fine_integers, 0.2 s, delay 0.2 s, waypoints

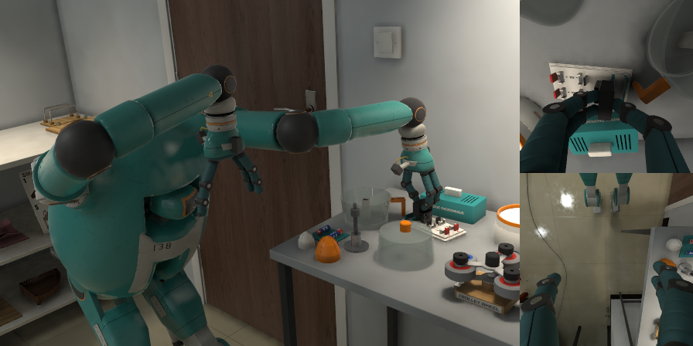R 371 -19 209, 0 0 -100, 0 100 0, 126, tips 0 -75 146, 12 74 147, -12 74 147. L 531 474 64, 7 12 -99, -97 22 -5, 15, tips 0 15 145, 12 -16 147, -12 -17 146. Base. Camera 1214 -751 643, -67 66 -33, 72 69 -8
37130,-1872,20874,9,31411,-5,12610,0,-7488,14559,1152,7362,14674,-1151,7362,14675,53082,47408,6374,-18777,23487,719,1473,0,1539,14494,1152,-1609,14666,-1151,-1678,14637,0,0,0

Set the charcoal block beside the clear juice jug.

37143,-1874,20866,6,31412,-3,12610,0,-7487,14559,1152,7360,14675,-1152,7361,14675,54583,46999,6378,-18766,23492,710,103,0,122,13946,1151,-494,14278,-1152,-602,14264,35,-19,0
